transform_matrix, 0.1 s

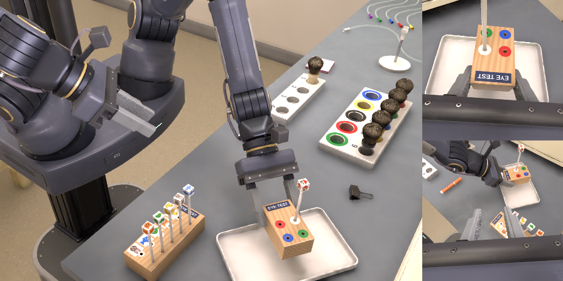R 363 -150 269, 53 53 -67, 71 -71 0, 35. L 576 -35 68, 61 -44 -66, -58 -81 1, 60. Camera 786 -548 695, -45 63 -63, 81 59 0
right matrix: 0.470 0.707 0.528 0.363 0.473 -0.707 0.526 -0.150 0.745 0.002 -0.667 0.269; gripper: 0.035
left matrix: 0.539 -0.581 0.610 0.576 -0.377 -0.814 -0.442 -0.035 0.753 0.009 -0.658 0.068; gripper: 0.060

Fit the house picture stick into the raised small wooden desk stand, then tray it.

right matrix: 0.470 0.708 0.528 0.362 0.473 -0.707 0.527 -0.150 0.746 0.002 -0.666 0.269
left matrix: 0.533 -0.577 0.619 0.585 -0.373 -0.817 -0.440 -0.038 0.760 0.004 -0.650 0.049; gripper: 0.050
